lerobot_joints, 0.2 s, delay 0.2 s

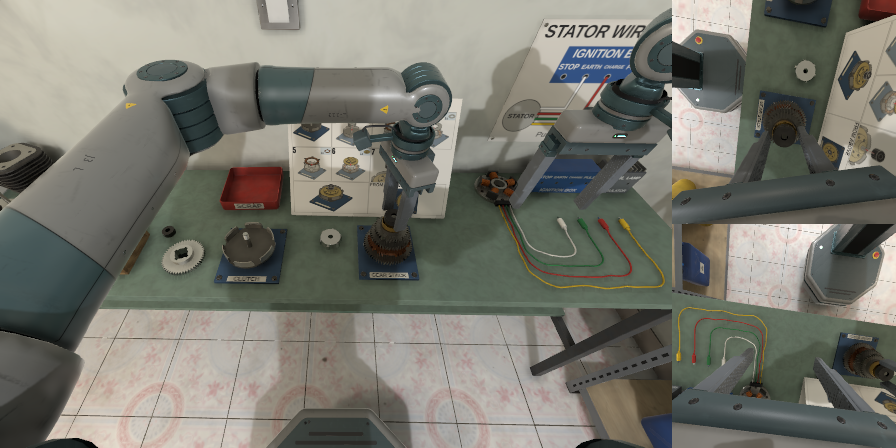R joints 96 68 -84 116 -83 99 -130, 507 -395 981, 0 0 -100, 2 100 0, 110. L joints 91 1 -90 90 -89 90 -164, 542 -125 902, 0 0 -100, 96 30 0, 51. Torso joints 642. Base. Head 0 50. Camera 133 -3 1362, 64 0 -77, 0 -100 0
{"right_j1.pos": 96.5, "right_j2.pos": 67.6, "right_j3.pos": -84.0, "right_j4.pos": 116.2, "right_j5.pos": -82.7, "right_j6.pos": 99.4, "right_j7.pos": -129.7, "right_grip.pos": 86, "left_j1.pos": 91.0, "left_j2.pos": 0.8, "left_j3.pos": -90.4, "left_j4.pos": 89.8, "left_j5.pos": -89.2, "left_j6.pos": 89.5, "left_j7.pos": -163.9, "left_grip.pos": 40, "t1.pos": 641.7, "forward.pos": 0.0, "left.pos": 0.0, "turn_left.pos": 0.0, "pan.pos": 0.1, "tilt.pos": 49.9}

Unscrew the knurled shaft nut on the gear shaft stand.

{"right_j1.pos": 96.5, "right_j2.pos": 67.6, "right_j3.pos": -84.0, "right_j4.pos": 116.2, "right_j5.pos": -82.7, "right_j6.pos": 99.4, "right_j7.pos": -129.7, "right_grip.pos": 86, "left_j1.pos": 91.0, "left_j2.pos": 0.8, "left_j3.pos": -90.4, "left_j4.pos": 89.7, "left_j5.pos": -89.2, "left_j6.pos": 89.6, "left_j7.pos": -163.9, "left_grip.pos": 5, "t1.pos": 641.7, "forward.pos": 0.0, "left.pos": 0.0, "turn_left.pos": 0.0, "pan.pos": 0.1, "tilt.pos": 49.8}
